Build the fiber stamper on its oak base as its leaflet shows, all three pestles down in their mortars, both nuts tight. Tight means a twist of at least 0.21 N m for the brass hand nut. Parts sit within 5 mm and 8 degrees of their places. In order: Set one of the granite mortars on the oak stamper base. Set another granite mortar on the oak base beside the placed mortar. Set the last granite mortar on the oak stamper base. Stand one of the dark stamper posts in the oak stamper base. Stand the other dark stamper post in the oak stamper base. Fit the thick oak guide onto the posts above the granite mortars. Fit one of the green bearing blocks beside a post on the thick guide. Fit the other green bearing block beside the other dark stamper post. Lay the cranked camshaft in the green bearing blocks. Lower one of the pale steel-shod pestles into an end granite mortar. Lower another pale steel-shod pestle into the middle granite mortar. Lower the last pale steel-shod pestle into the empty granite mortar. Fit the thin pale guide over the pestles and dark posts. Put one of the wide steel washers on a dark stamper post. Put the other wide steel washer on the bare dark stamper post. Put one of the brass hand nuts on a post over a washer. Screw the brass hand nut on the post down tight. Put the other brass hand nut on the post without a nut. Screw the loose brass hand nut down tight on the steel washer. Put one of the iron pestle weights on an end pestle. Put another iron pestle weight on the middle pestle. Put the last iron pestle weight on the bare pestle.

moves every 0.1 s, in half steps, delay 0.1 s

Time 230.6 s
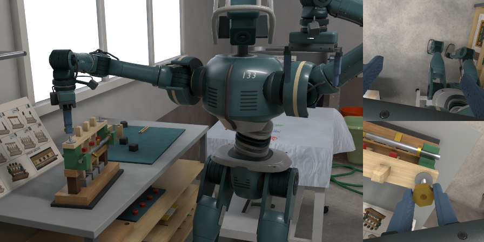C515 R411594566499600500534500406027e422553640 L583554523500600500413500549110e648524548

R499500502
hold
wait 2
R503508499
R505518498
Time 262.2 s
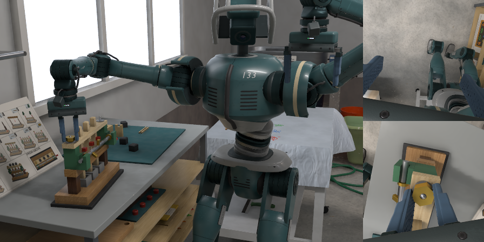C515 R412601566500600501402500481027e422553640 L583554523500600500413500549110e648524548

R498500499500590500500
R498500499502592501500e503492499
R498500499502592501500
R500500500502592501500
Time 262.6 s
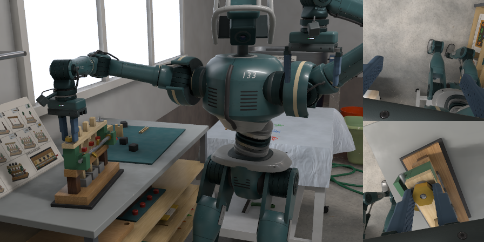C515 R412601566501600500415500553027e422553640 L583554523500600500413500549110e648524548

R497500501503594499500
R497500501503592499500
R500500500503594499500e502490497
R500500500504574500500
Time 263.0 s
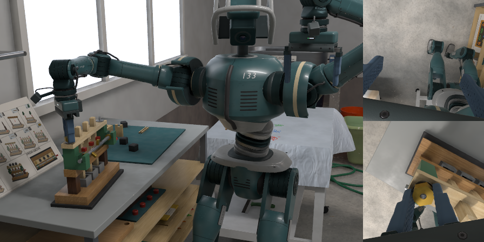C515 R411601566501600499459501591027e422553640 L583553523500600500413500549110e648524548

R500500500503538499500
hold
hold
R502500501502526501500
